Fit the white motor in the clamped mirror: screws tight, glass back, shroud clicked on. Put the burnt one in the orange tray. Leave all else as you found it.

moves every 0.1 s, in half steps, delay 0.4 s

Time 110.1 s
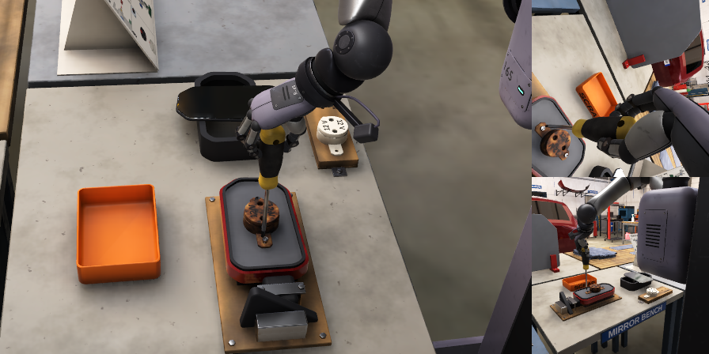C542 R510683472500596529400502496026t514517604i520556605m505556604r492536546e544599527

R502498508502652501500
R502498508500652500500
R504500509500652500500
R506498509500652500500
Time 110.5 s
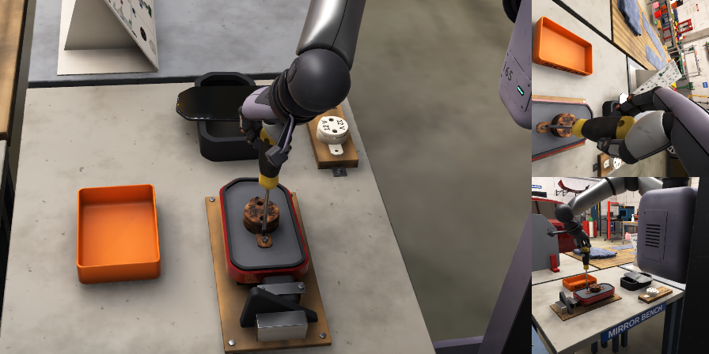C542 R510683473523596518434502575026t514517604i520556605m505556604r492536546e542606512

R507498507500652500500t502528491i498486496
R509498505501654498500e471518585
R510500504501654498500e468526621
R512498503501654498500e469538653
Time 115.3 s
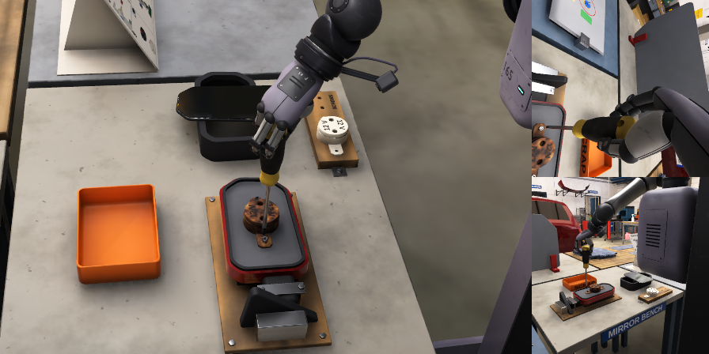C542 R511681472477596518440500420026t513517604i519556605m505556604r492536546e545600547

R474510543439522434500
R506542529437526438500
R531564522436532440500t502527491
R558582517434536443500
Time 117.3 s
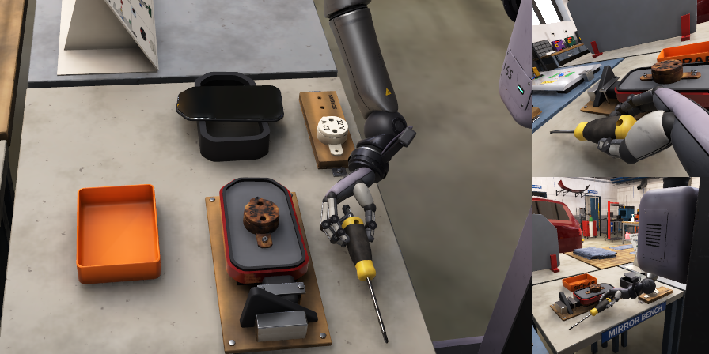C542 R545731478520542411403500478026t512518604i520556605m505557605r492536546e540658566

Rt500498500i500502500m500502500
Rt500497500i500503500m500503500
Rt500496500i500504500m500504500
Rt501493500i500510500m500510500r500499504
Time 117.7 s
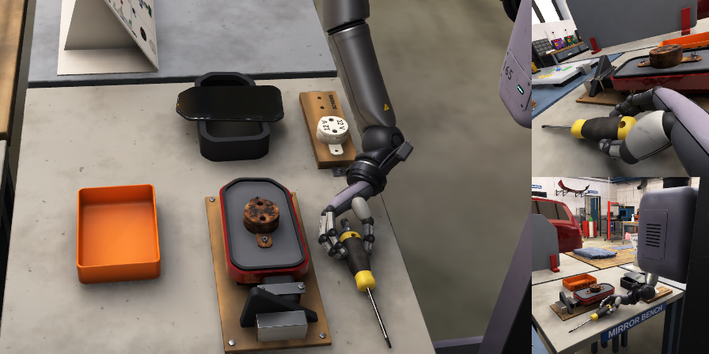C542 R545737478520542411403500478028t511517604i520556605m505557605r492536546e540663563

Rt501495500m500508500r500497505
Rt501498500r500498506
Rr500499505
Rr500500504
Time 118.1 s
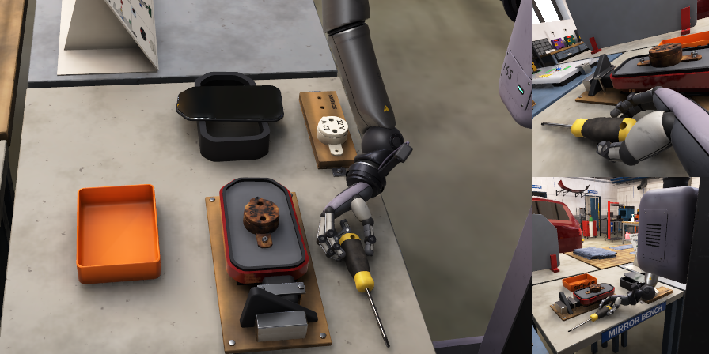C542 R545738478520542411403500478035t511513604i520560605m505562605r492536547e540664563

hold
hold
hold
R499466497
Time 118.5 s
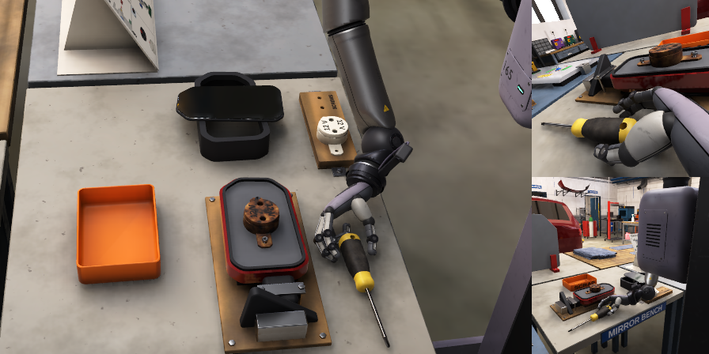C542 R545738478520542411403500478046t512510604i520568605m505569605r492534554e540664563

R497432498502500501500
R489410495510498504500
R481412493518496509500
R473428490526494511500e483402497
R467442489529492513500
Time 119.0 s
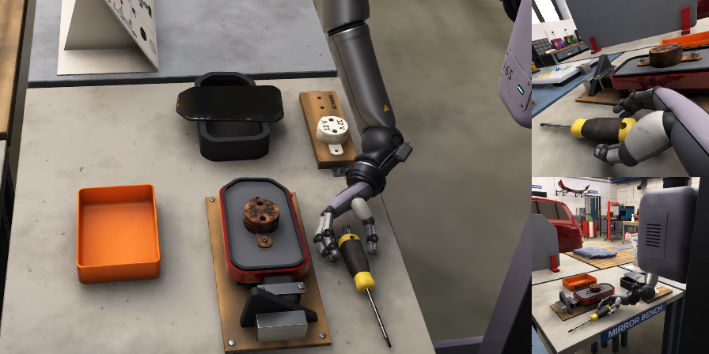C542 R545737478520542411403500478046t512510604i520568605m505569605r492534555e540663563

R464452490533492515500e475390449
R465454492531492514500e480388434
R475466494524496510500
R486482496513498506500
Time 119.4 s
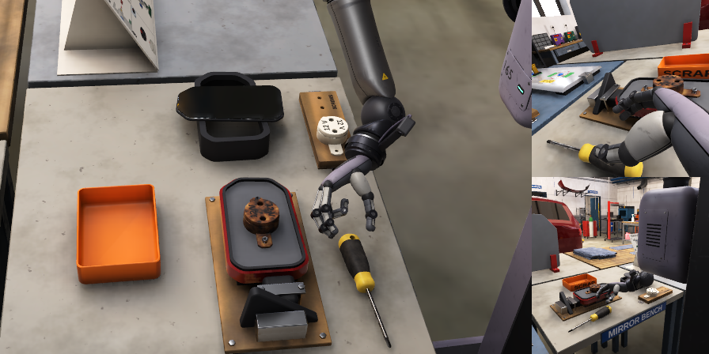C542 R542723477520550416403498476046t512510604i520568605m505569605r492534555e538649567

hold
hold
hold
hold
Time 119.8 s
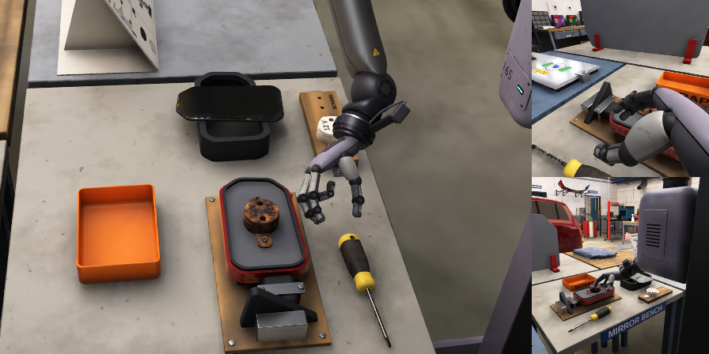C542 R536716476519565426404496471046t512510604i520568605m505569605r492534555e535631558

Ri499502500m500499500
Rt500495501i498507501m500492498
Rt500488501i495514501m499475483
Rt500483499i495517499m500470466
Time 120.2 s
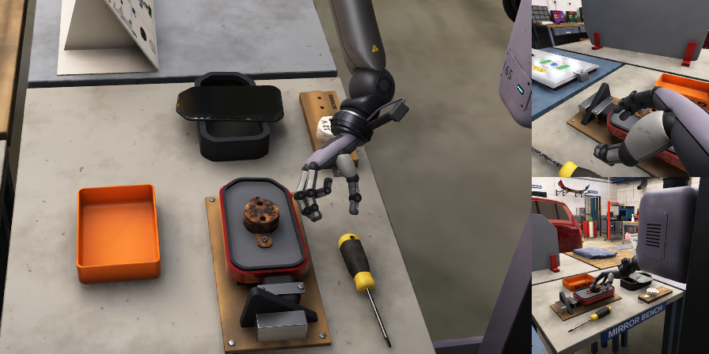C542 R535715476519567428404495471046t512510604i520568605m505569605r492534555e535630557

Rt500485498i494513497m501479463
Rm501492478
Ri498503499m500498492
Rm500500495
hold
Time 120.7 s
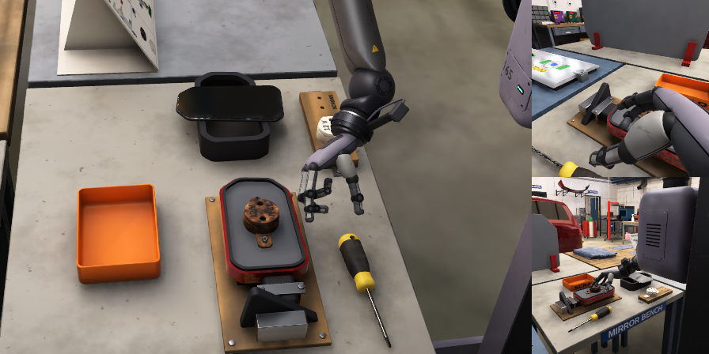C542 R535715476519567428404495471052t512499605i516582606m504544588r492534555e535630557

R483498494510484499500t500507501i500490499e500466477
R451496484527456498500t500511498i500488497e503428453
R425494480545434499500t500513493i500488492
R427494481552430504500t500512488i500488488
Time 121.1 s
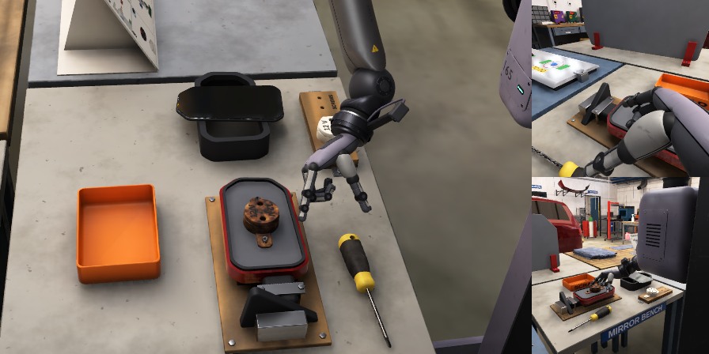C542 R535715476519567428404495471061t512490603i513590604m505536565r492534555e535630557

R443496486550436510500t501511489i501489491
R453496492544448516500t501512493i501490495
R461498499535468519500t501511497i501491499e497532517
R468498499526486523500i501489500e497472463
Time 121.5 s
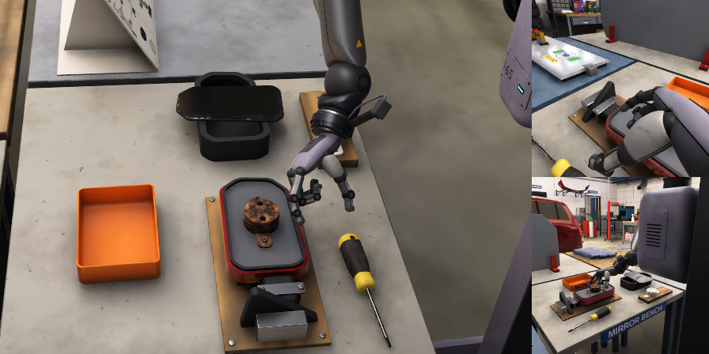C542 R530715475533573440412500453043t512501602i513576601m505537562r492534555e535622551

R483498494520496521500t501510499i501495499
R485496493516500524500i501495500e498492487
R484498495515502526500t500498499i501497498e498526518
R478504498521516534500t500496500i500498500e494560532
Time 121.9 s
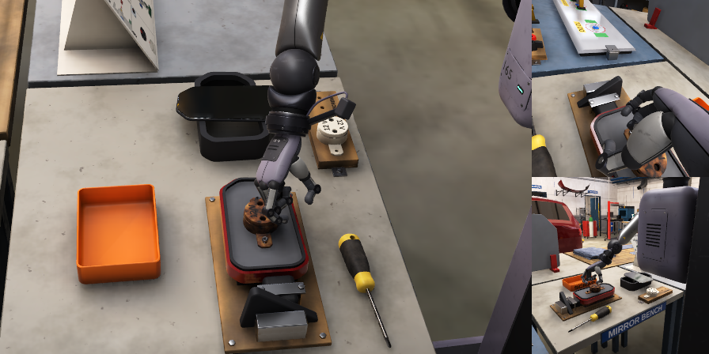C542 R521715474541587474431511429022t513515591i514563592m505537562r492534555e535626556

R472510497526530546500t500499500i500499500
R469516490524542552500t500503500
R472534488517540545500t501504500
R480548490509532531500t500503499i500496499
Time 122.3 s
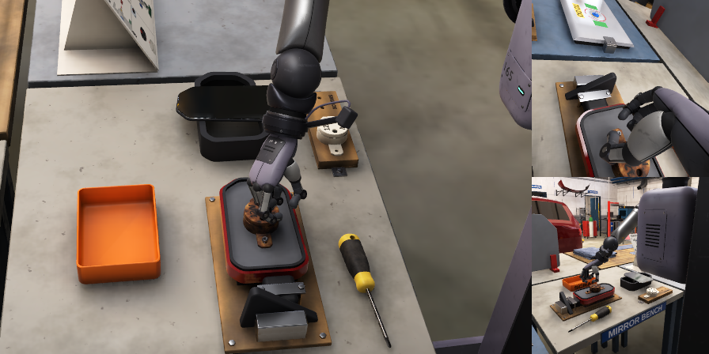C542 R518715474530594484431510429010t514523590i515555591m505537562r492534555e535624553

R489542495506518518500t501509497i502490496m500500498r500500498
R497524498502508508500t500502499i500498499m500499500r499500500
Rt500499501i499504501m500500501r500500501
hold
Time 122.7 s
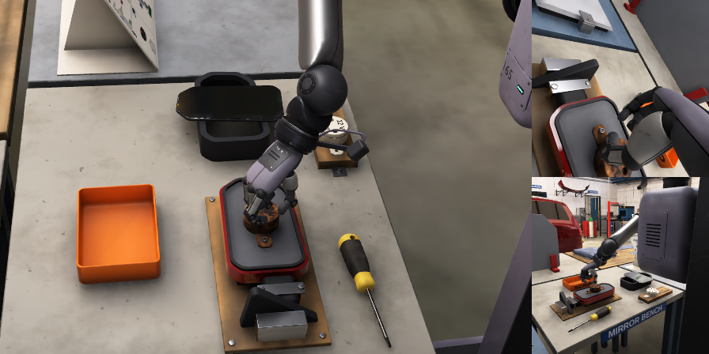C542 R512719473503600495417500444011t514522590i515555591m505537562r492534555e532635553

hold
hold
R503508499
R502518501
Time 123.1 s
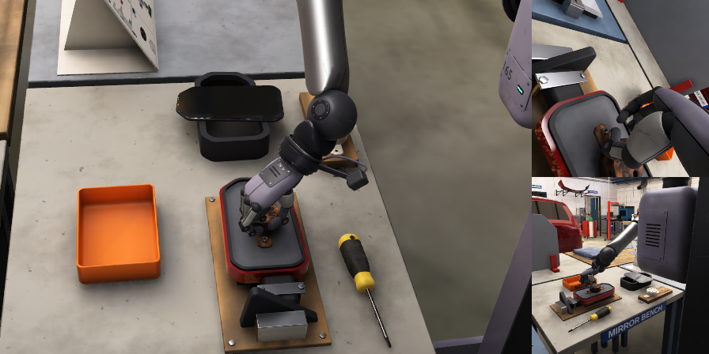C542 R510724473495600497413495451004t515526589i515551590m505536562r491534555e531640549

R502526501
R500526500
R501518498501500498500
hold
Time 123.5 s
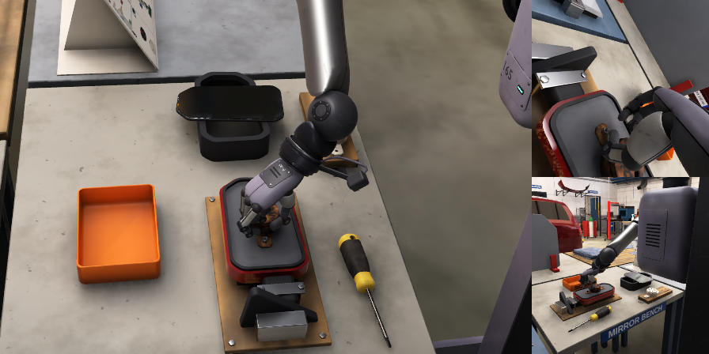C542 R510725473495600497413494451009t515524590i515555591m505537562r492534556e531640549

hold
Rt500504500i500496500
Rt500505500
Ri501495500
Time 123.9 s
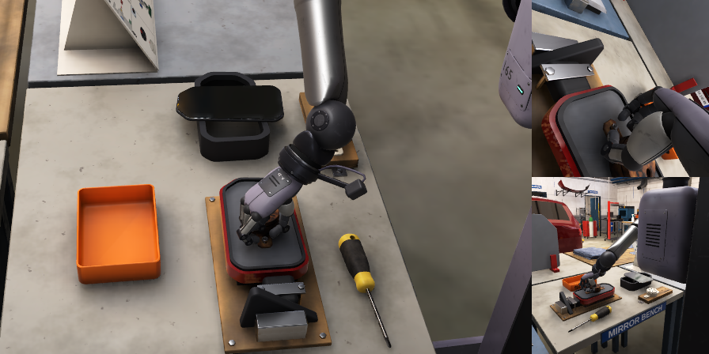C542 R510729473496600497413495451009t515524590i515555591m505537562r492534556e531643549

Ri501495500
Ri501495500
Rt500496500i500495500
Ri500497500
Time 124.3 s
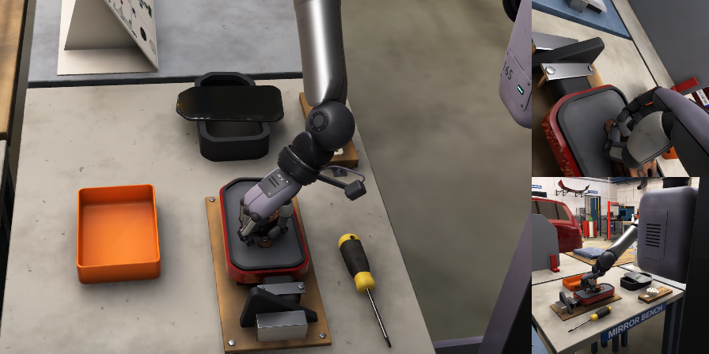C542 R510729473496600498413495451004t515528590i515552591m505537562r492534556e531643548

Rt500502499i500499499m500500499r500500499
Rt501506498i501497498m500500498r500500498
Rt501508497i501495497m500500497r500500497
Rt500504498i500497498
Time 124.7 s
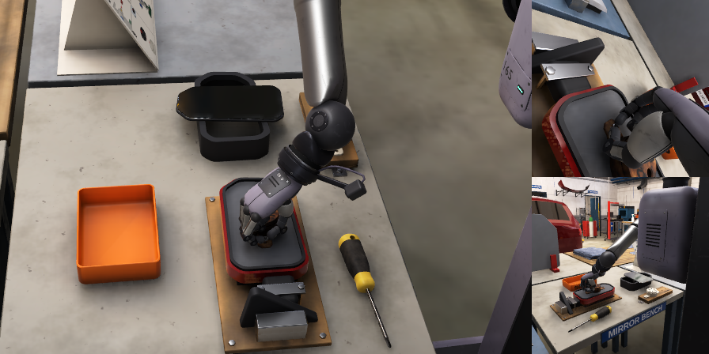C542 R510729473496600498413495451002t514527591i516546592m505537562r492534556e531643548

Rt500504499i500496498m500500497r500500498
R503498499r500500498
R503488499t501505498i501495497m500500497r500500498
R503476499t501506498i501494497r500500498
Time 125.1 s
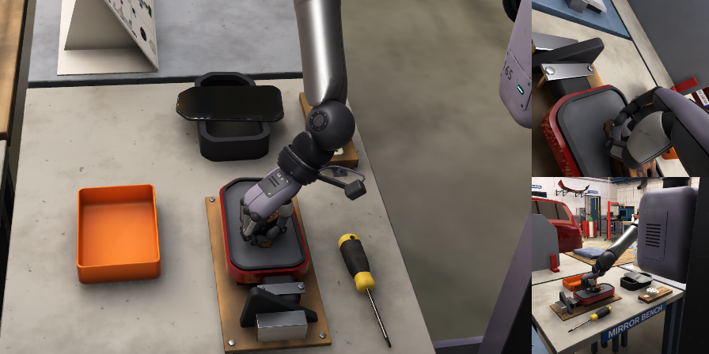C542 R510729473496600498413495451000t515529590i516546591m505537560r492534553e531643548

R501452498i501493497m500500497r500500498e504474509
R501438498r500500498
R501446498m500500498r500500498
Rm500501498r500501498
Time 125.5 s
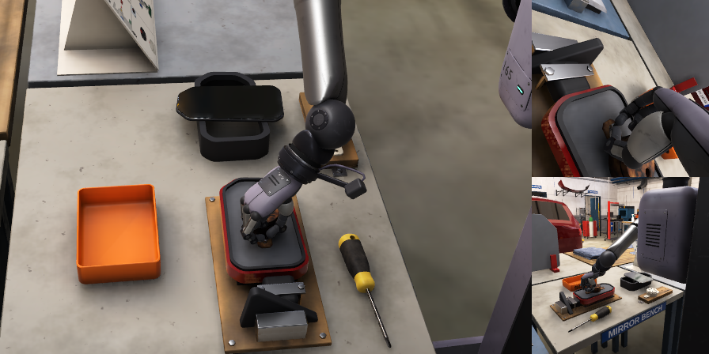C542 R510728473496600498413496451000t515530590i516546591m505537557r492534551e531643548

hold
hold
hold
R509488546500502500500r500501499
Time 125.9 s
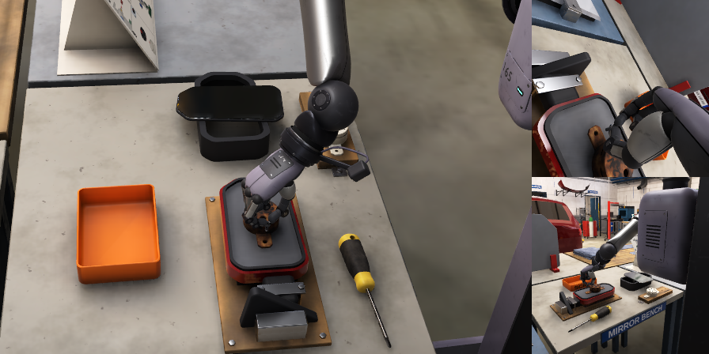C542 R510720473496600498413495451000t515529591i516545592m505537554r492534549e532637550

R516478592500504500500
R523478634499506502500e558484632
R527490651e579498647
R529504659500506500500e599512648
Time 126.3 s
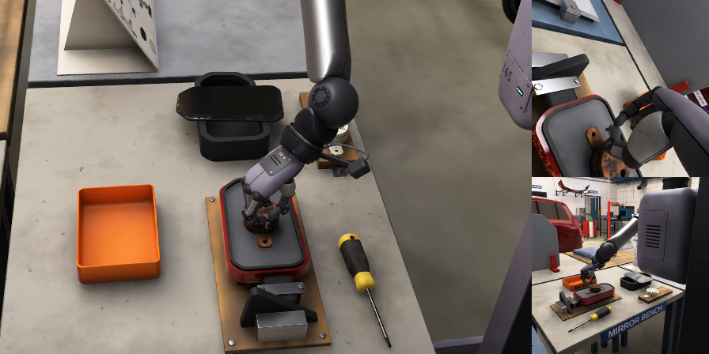C542 R510719473496600498413495451000t515529591i516545592m505538553r492535548e532636551

R530512662502506501500e622518645
R534514662503508499500e648530638
R538516660503508499500
R542516646500506500500
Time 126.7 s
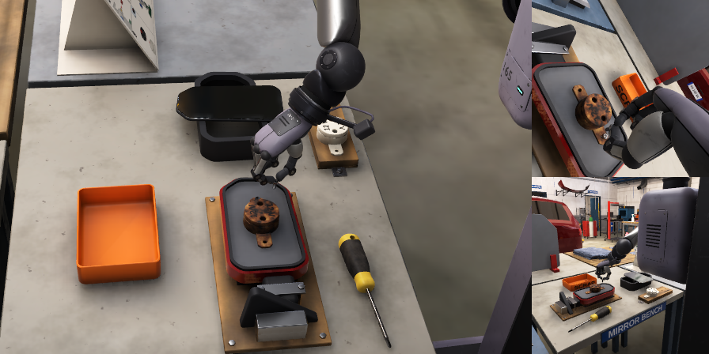C542 R514716495495600497412494453000t515529591i516545592m505538553r492536547e540634569

R543516628498506499500
R546516620e717596540
R551516630500506500500e707560510
R557522648502506501500e679502495
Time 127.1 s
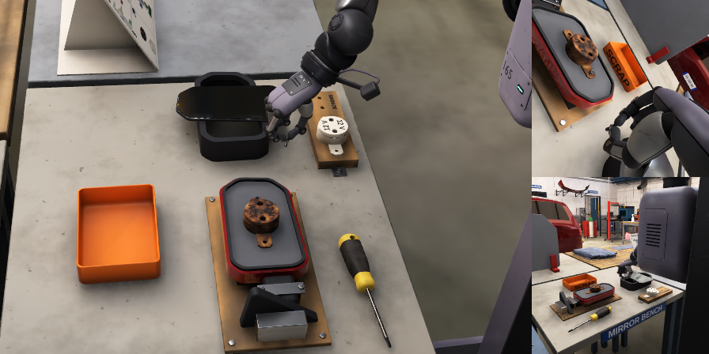C542 R519719523495600499410495457000t515529591i516545592m505538553r492536547e563638593

R560530650503506502500e630454491
R556544633503506502500e568424497
R545556603e518434502
R532558569e491460504
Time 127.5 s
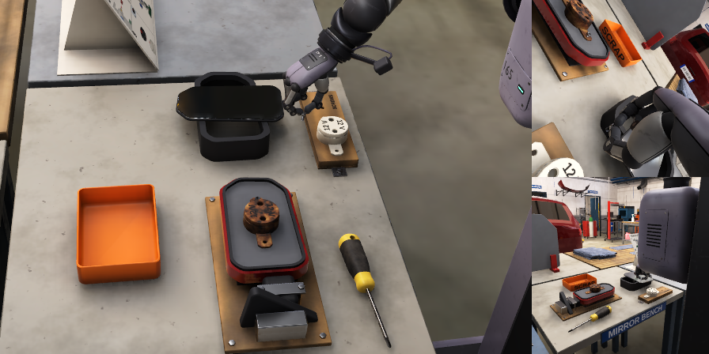C542 R527722544496600497409495460000t515529591i516545592m505538553r492536547e599653602

R519542538501500498500e486484503
hold
hold
hold
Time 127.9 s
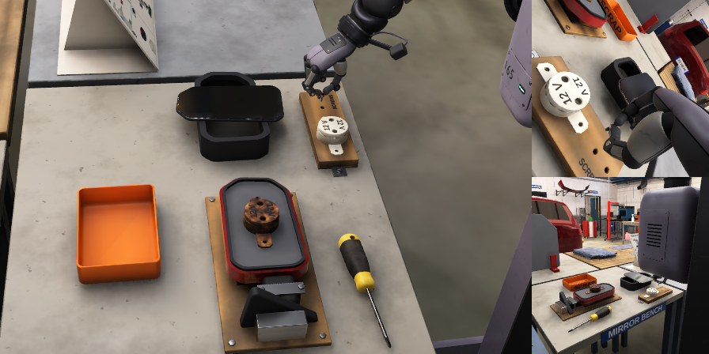C542 R537729565494600498408494462000t515529591i516545592m505538553r492536547e615644601

hold
hold
hold
R498498496
R496498495
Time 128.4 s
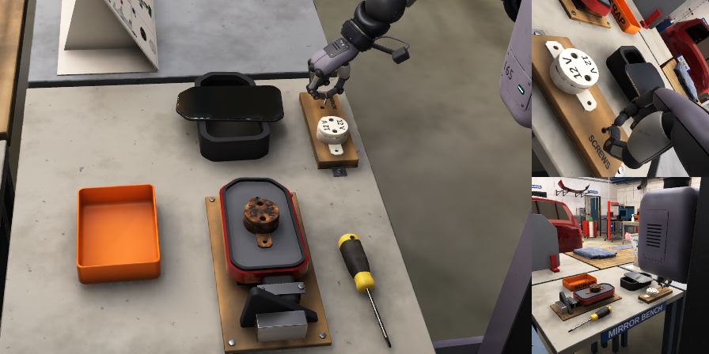C542 R539733568495600498408495462000t515529591i516545592m505538553r492536547e614642601

hold
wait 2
R498508499
R497518501
R497526501
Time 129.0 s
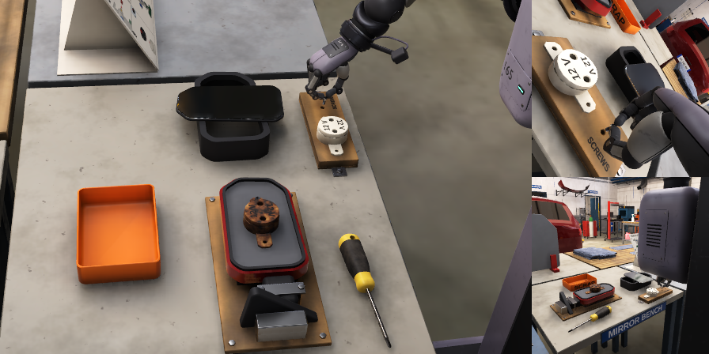C542 R538733568495600498408495462000t515529591i516545592m505538553r492536547e614643601

R498526499t500505497i501496497
R499518497t500502499i500499499e489506503
Rt500499500i500501500e487500502
Rt500497500i500502500
Rt500496500i499504500
